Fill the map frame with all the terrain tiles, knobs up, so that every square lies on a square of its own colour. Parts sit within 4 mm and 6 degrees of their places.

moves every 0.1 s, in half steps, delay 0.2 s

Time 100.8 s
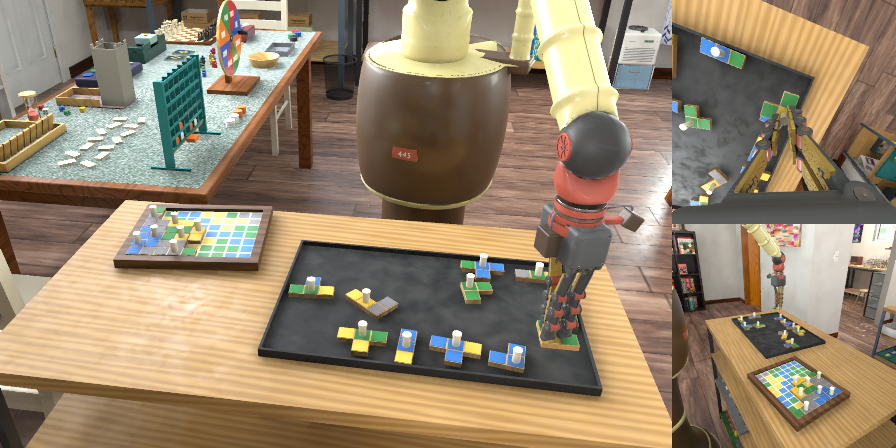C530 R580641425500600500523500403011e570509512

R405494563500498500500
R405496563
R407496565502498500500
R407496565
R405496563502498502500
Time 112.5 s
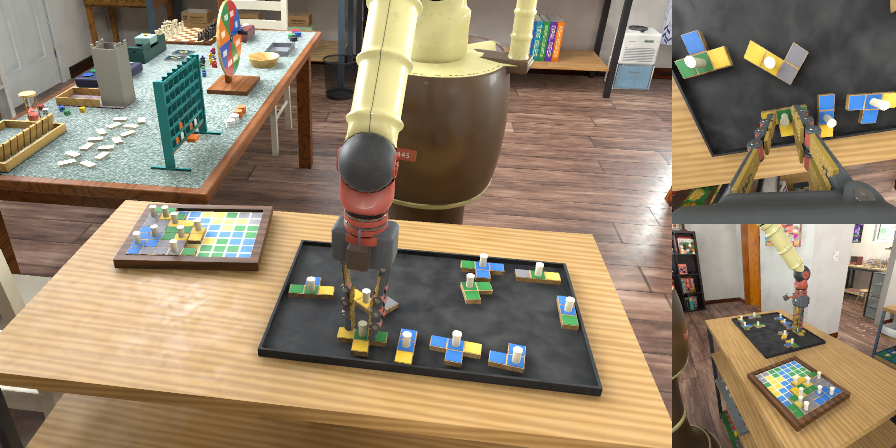C530 R514656441500600501596500471028e533512514

hold
hold
hold
hold
hold
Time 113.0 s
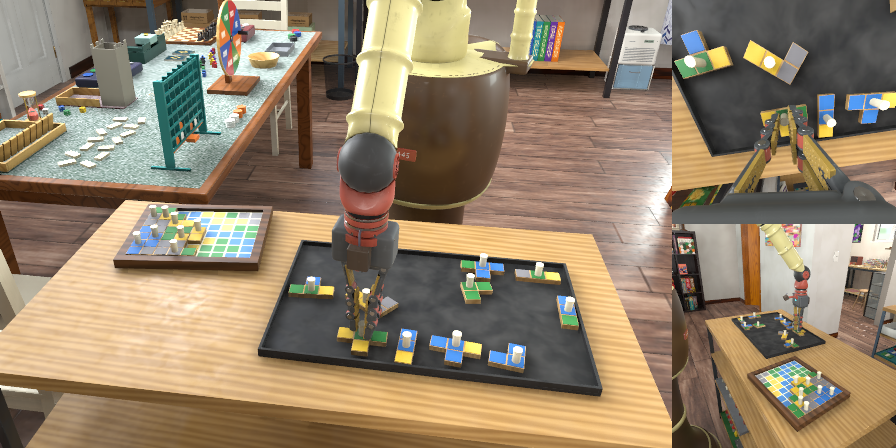C530 R514656441500600501596500471012e533512514

hold
hold
hold
hold
R498480504
R498460504
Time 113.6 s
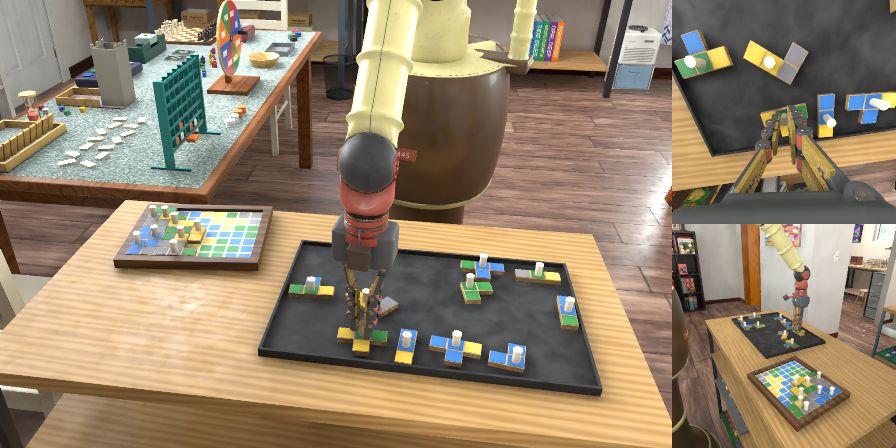C530 R514656441500600501596500471011e533512514

R498438504
R497432508500504498500
R485440517500512498500
R470458530502520500500
R448478544502528500500
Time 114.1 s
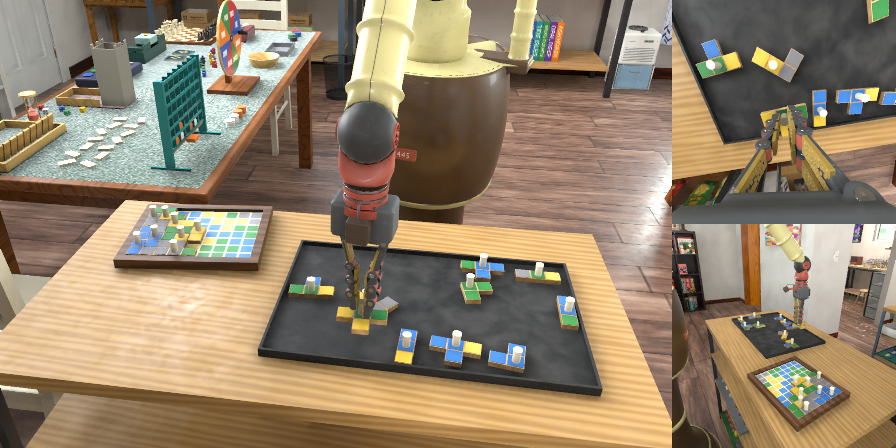C530 R513642442500600500594500467011e533502518

R435490555500536500500
R431496563500540500500
R431496565500538500500
R431496563500538500500
R431498563502538500500
